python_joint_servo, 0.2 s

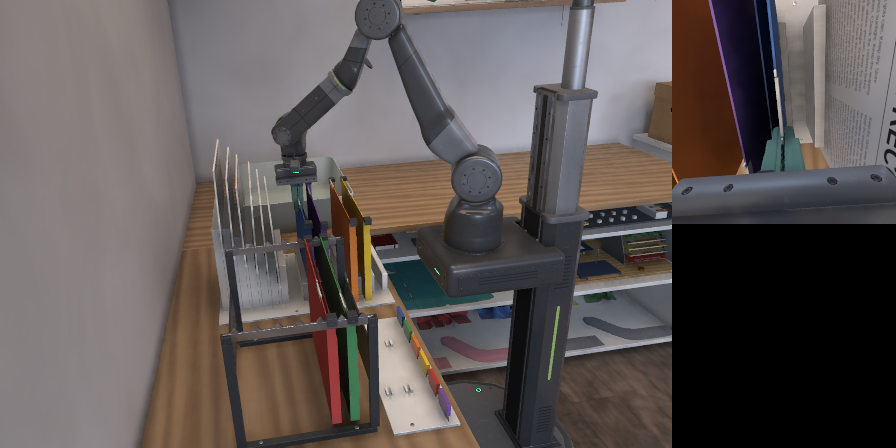R joints 21 38 92 0 50 70, 479 -228 213, 0 0 -100, 100 0 0, 2. Torso joints 526. Base. Camera 592 1194 766, -14 -91 -40, -98 17 -5
arm.servo_j([0.361, 0.671, 1.600, -0.002, 0.870, 1.216])
arm.gripper.move(0.002)
torso.move(0.526)
base.move(0.000, 0.000, 0.000)

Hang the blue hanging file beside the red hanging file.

arm.servo_j([0.361, 0.643, 1.589, -0.002, 0.910, 1.215])
arm.gripper.move(0.000)
